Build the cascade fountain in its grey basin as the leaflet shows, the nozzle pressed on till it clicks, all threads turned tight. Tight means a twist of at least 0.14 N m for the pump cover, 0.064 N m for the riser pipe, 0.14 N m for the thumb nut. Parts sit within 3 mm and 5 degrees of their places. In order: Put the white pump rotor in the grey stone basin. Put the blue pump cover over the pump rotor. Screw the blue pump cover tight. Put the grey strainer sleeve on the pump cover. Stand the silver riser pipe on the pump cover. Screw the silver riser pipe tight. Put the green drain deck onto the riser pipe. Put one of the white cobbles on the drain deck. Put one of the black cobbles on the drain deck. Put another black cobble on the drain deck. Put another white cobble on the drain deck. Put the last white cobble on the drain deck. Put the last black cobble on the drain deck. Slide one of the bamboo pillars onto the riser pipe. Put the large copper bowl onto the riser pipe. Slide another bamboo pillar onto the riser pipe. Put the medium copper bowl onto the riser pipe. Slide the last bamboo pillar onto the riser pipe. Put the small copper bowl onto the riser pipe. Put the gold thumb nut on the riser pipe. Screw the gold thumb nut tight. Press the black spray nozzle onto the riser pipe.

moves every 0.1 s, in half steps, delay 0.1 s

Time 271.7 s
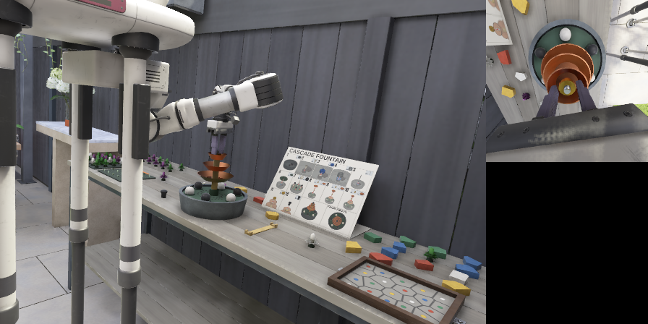C510 R480553589500600500453500412035e514489505

R499500501500392500500
R500500500501392499500
R500500500501390499500
R500500500500390500500
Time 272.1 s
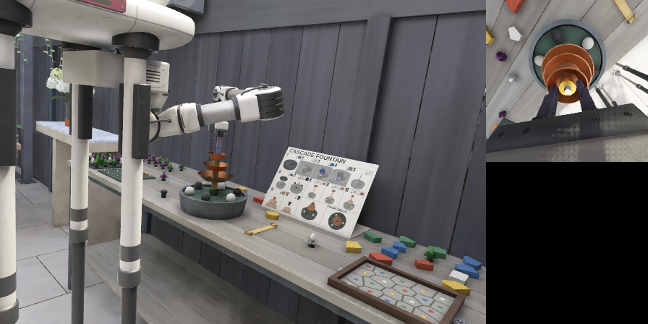C510 R480552589500600500529500404035e517498506

R500500500500392500500
R501500501501392499500
R500500500501392499500e506534509
R500500500500390500500
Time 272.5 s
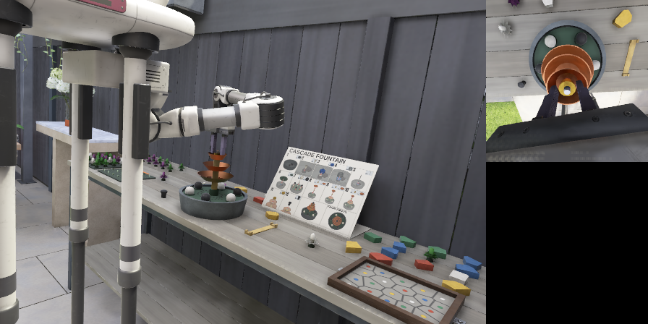C510 R480552589500600500583500444035e519504507

R500500500500390500500e501512504
R500500500500392500500e500494500
R500500500500392500500
R500500500500392500500e503510500
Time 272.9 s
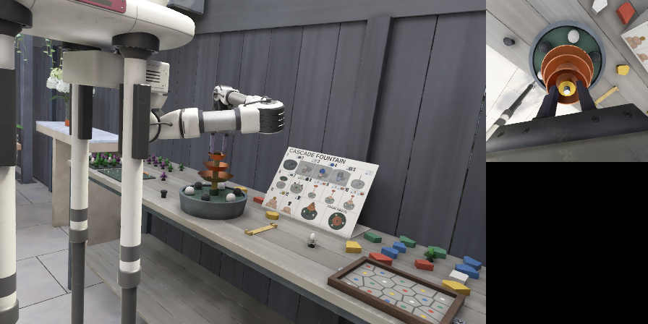C510 R480552589500600500596500528035e519508508

R500502500501390499500e499492496
R500500500501390499500
R500500500500392500500
R500500500500392500500e500496500
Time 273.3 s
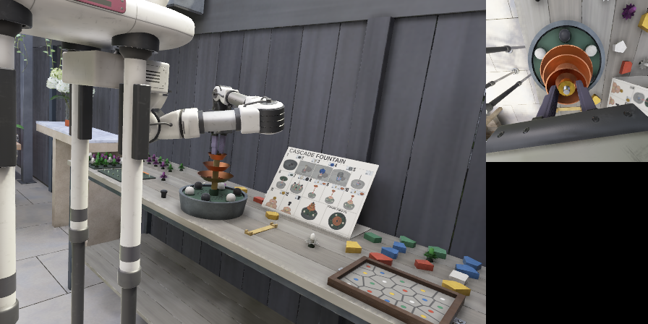C510 R480552589500600500547500588035e519508508

R500500500500392500500e499486496
R499500499500390500500
R500500500500390500500e500496500
R501500501500392500500e499492499
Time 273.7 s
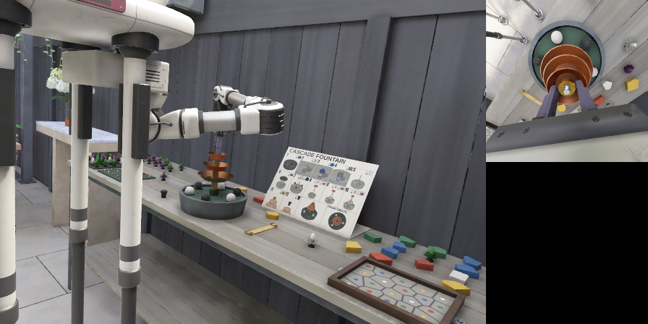C510 R480552589500600500481500598035e519509509

R500500500500392500500
R499500499500390500500e501502501
R500500500501390499500e500492494
R500500500501398499500
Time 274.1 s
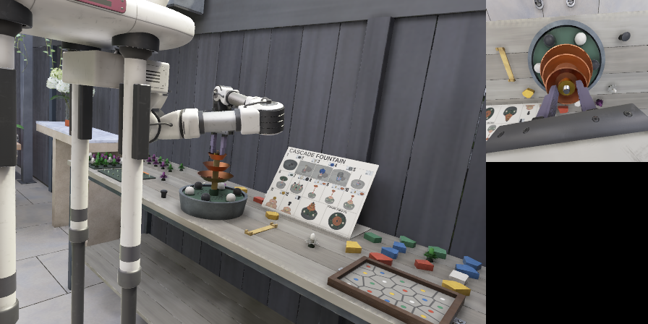C510 R480553589500600500417500556035e519508509

R500500500500436500500
R501500501500474500500
R500500500500496500500
R500500500500500500495
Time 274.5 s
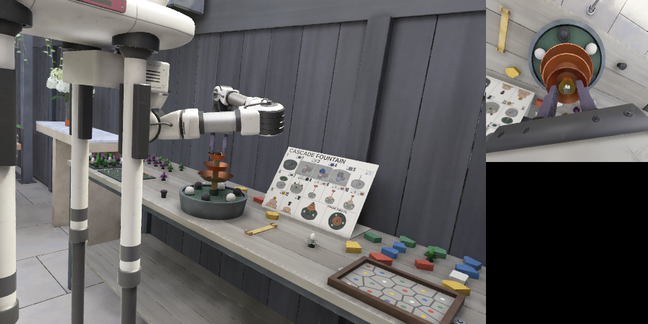C510 R480553589500600500401500510035e520509509

hold
hold
hold
hold
R500500500500500500495
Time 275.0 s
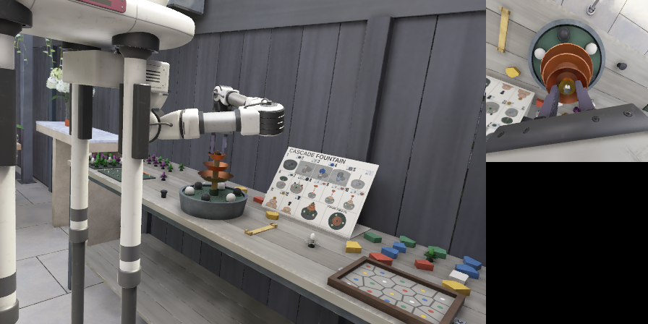C510 R480553589500600500401500510032e520509509

hold
hold
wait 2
R500500500500544500500
R500500500500588500500
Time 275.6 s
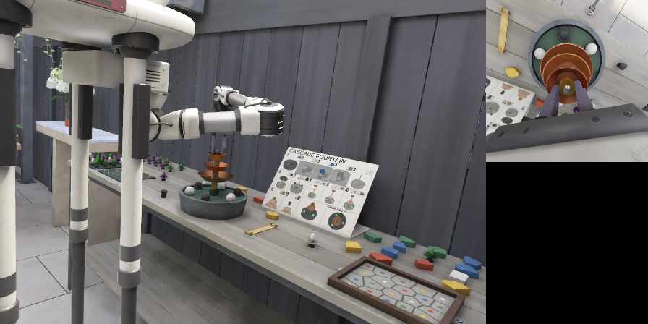C510 R480553589500600500401500510029e520509509

R500500500500608500500
R499500499499608501500e493462490
R500500500499608501500
R500500500500610500500
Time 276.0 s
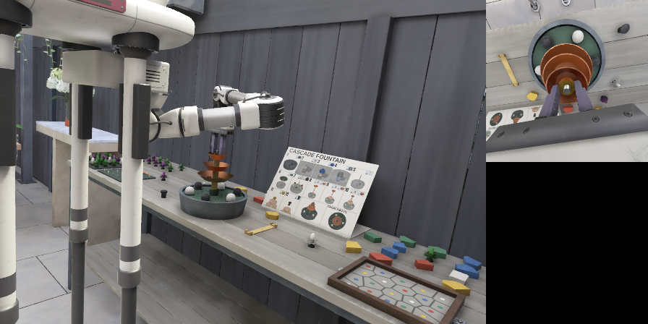C510 R480553589500600500423500564029e518503507

R500500500500610500500
R500500500500608500500
R499500501500608500500
R499500501500610500500e496484499
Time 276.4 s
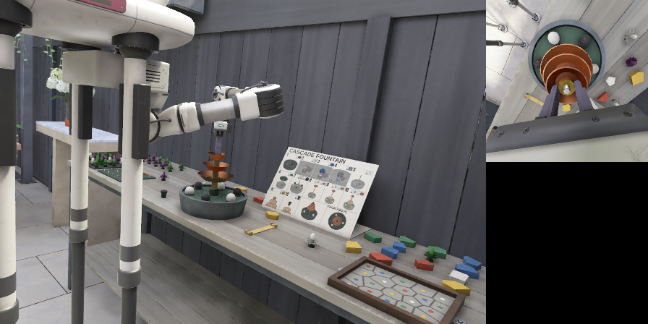C510 R480553589500600500501500600029e516495506

R499500501501610501500e500498497
R499500501501608501500e500498497
R499500501500608500500e503506500
R499500501500608500500
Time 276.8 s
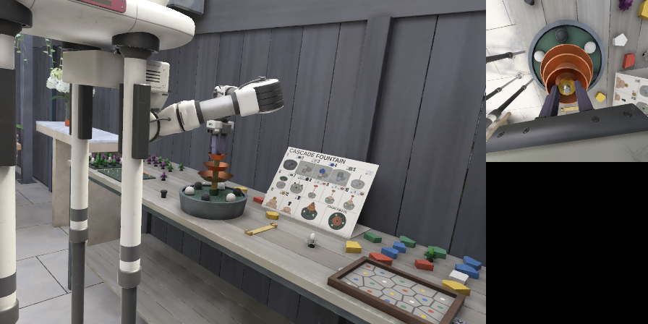C510 R480553589500600500564500577029e516493505

R500500503500610500500e501502499
R500500503501610501500e501504501
R500500503501608501500e500500500
R500500503500608500500e503506500
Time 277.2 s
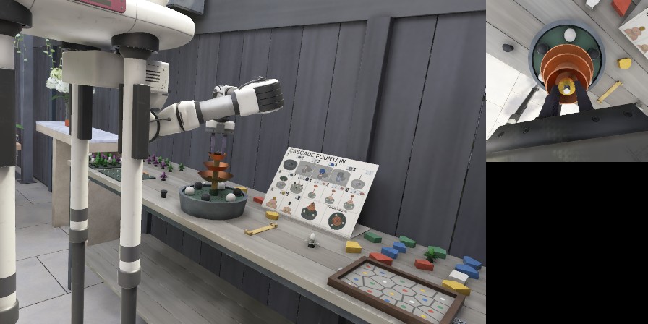C510 R480553589500600500600500499029e516493505

R500500503500610500500
R500500503500610500500e503508503
R501500501500610500500e503506500
R501500501500608500500e500496500
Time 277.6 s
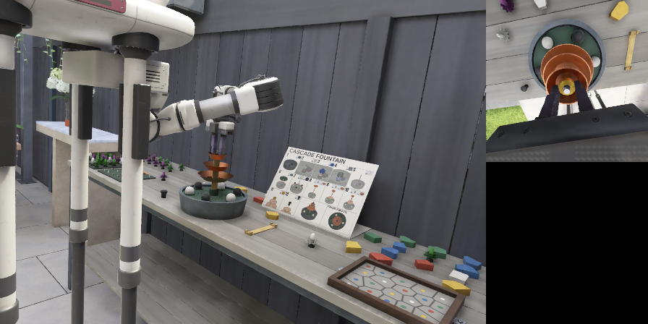C510 R480553589500600500577500436029e516493506

R501500501500608500500e500500500
R501500501500610500500
R501500501500610500500e503508500
R501500501500608500500e503506500
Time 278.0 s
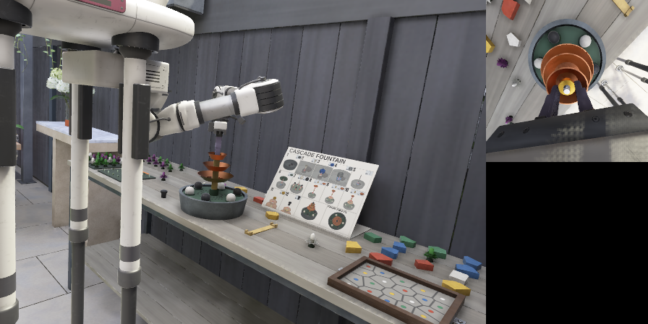C510 R480553589500600500499500400029e515492506

R501502501500608500500
R501502501500602500510
R501500499500566500506
R501500499500526500500
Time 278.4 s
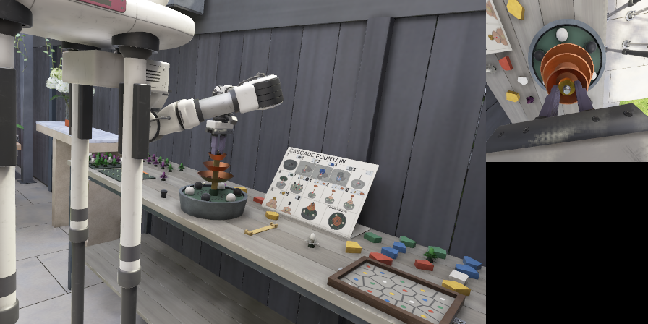C510 R480553589500600500430500428029e514489505

hold
R500500500
hold
hold
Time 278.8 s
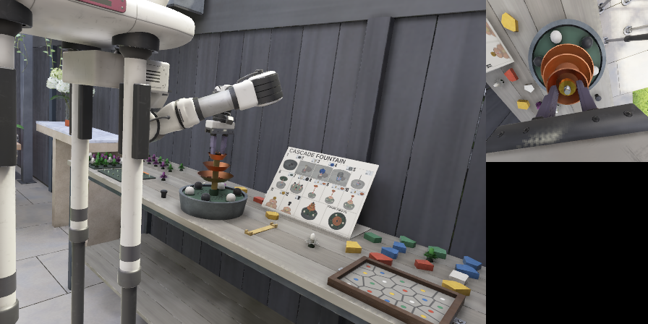C510 R480553589500600500422500437035e514488505

hold
R500500500500456500500
R500500500500414500500e515540504
R500502500500392500500
